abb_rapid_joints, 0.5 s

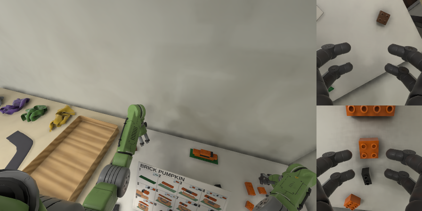R joints 53 19 23 41 149 100 94, 380 -590 768, 0 0 -100, 100 3 0, 49, tips 18 -32 133, 18 33 133, -18 33 133, -18 -33 133. L joints -2 3 43 61 128 137 -9, 540 178 901, 0 0 -100, 77 64 0, 55, tips 18 35 135, 18 -36 135, -18 -35 135, -18 35 135. Torso joints 768. Base. Camera 116 9 1619, 72 9 -69, 13 -99 0
T_ROB_R: MoveAbsJ [52.7,19.0,22.7,41.5,149.2,100.1,94.5], vmax, fine, tool0;
T_ROB_R: g_MoveTo 49.0;
T_ROB_R: Set_thumb [18.4,-32.4,132.7];
T_ROB_R: Set_index [18.4,32.6,133.1];
T_ROB_R: Set_middle [-18.4,32.6,133.1];
T_ROB_R: Set_ring [-18.4,-32.6,133.1];
T_ROB_L: MoveAbsJ [-2.3,3.5,43.2,60.6,128.2,137.0,-9.5], vmax, fine, tool0;
T_ROB_L: g_MoveTo 54.7;
T_ROB_L: Set_thumb [18.2,35.1,134.8];
T_ROB_L: Set_index [18.4,-35.6,135.4];
T_ROB_L: Set_middle [-18.4,-35.5,135.3];
T_ROB_L: Set_ring [-18.4,34.7,135.0];
Set_torso [767.7];
Set_base [0.0,0.0,0.0];

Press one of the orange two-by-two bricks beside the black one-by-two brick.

T_ROB_R: MoveAbsJ [52.4,21.7,18.5,39.0,151.6,94.9,96.5], vmax, fine, tool0;
T_ROB_R: g_MoveTo 24.8;
T_ROB_R: Set_thumb [18.4,-22.2,130.4];
T_ROB_R: Set_index [18.4,20.8,130.8];
T_ROB_R: Set_middle [-18.4,18.1,130.8];
T_ROB_R: Set_ring [-18.4,-18.1,130.8];
T_ROB_L: g_MoveTo 54.9;
T_ROB_L: Set_thumb [18.2,35.3,134.4];
T_ROB_L: Set_index [18.4,-35.8,135.7];
T_ROB_L: Set_middle [-18.4,-35.1,135.5];
T_ROB_L: Set_ring [-18.4,35.0,135.1];
Set_base [-0.1,0.1,0.0];
